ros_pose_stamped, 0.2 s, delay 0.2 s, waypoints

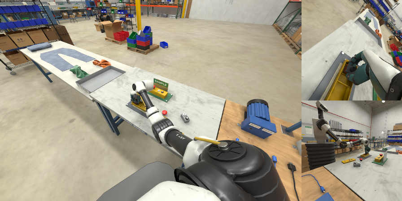R 630 -232 47, 0 1 -100, 90 44 0, 24, tips 14 25 124, 22 64 125, 6 64 124, -10 43 56, -22 42 51. Base. Head -30 45. Camera 66 -44 648, 61 -35 -71, -50 -87 0
pose: {position: {x: 0.6303, y: -0.2320, z: 0.0471}, orientation: {x: -0.530, y: -0.848, z: -0.003, w: 0.001}}
gripper: {position: 0.0237}
thumb: {thumb_x: 0.0143, thumb_y: 0.0252, thumb_z: 0.1240}
index: {index_x: 0.0224, index_y: 0.0638, index_z: 0.1253}
middle: {middle_x: 0.0059, middle_y: 0.0641, middle_z: 0.1244}
ring: {ring_x: -0.0101, ring_y: 0.0434, ring_z: 0.0558}
little: {little_x: -0.0218, little_y: 0.0415, little_z: 0.0512}
base: {forward: 0.0000, left: 0.0000, turn_left: 0.000}
head: {pan: -0.524, tilt: 0.786}

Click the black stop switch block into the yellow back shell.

pose: {position: {x: 0.6299, y: -0.2321, z: 0.0413}, orientation: {x: -0.530, y: -0.848, z: -0.002, w: 0.000}}
gripper: {position: 0.0111}
thumb: {thumb_x: 0.0144, thumb_y: 0.0241, thumb_z: 0.1240}
index: {index_x: 0.0226, index_y: 0.0648, index_z: 0.1253}
middle: {middle_x: 0.0060, middle_y: 0.0651, middle_z: 0.1245}
ring: {ring_x: -0.0102, ring_y: 0.0437, ring_z: 0.0555}
little: {little_x: -0.0211, little_y: 0.0407, little_z: 0.0519}
base: {forward: 0.0002, left: 0.0000, turn_left: 0.001}
head: {pan: -0.521, tilt: 0.786}
